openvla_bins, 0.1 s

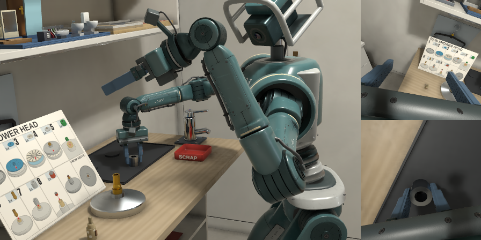R -176 149 1748, 3 97 25, -94 12 -33, 39. L -124 -78 956, -85 40 34, 24 -28 93, 110. Base. Camera 606, -4 -97 -25

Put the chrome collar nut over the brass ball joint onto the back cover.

128 123 126 128 126 128 66 128 128 128 128 128 128 255 128 128 128
